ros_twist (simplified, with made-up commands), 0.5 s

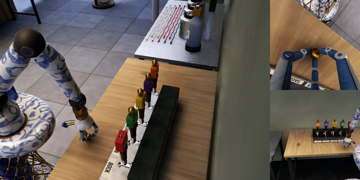R 350 157 29, 1 0 -100, -10 100 0, 31, tips 0 -24 146, 21 12 146, -20 12 147. Base. Camera 854 -404 941, -29 70 -66, 94 35 -4

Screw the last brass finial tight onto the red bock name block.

twist: {linear: {x: 0.000, y: 0.000, z: 0.000}, angular: {x: 0.00, y: 0.00, z: 0.00}}
gripper: {position: 0.010}
thumb: {thumb_x: 0.000, thumb_y: 0.009, thumb_z: 0.000}
index: {index_x: -0.009, index_y: -0.007, index_z: -0.002}
middle: {middle_x: 0.009, middle_y: -0.006, middle_z: -0.003}
cmd_vel: {linear: {x: 0.000, y: 0.000}, angular: {z: 0.000}}
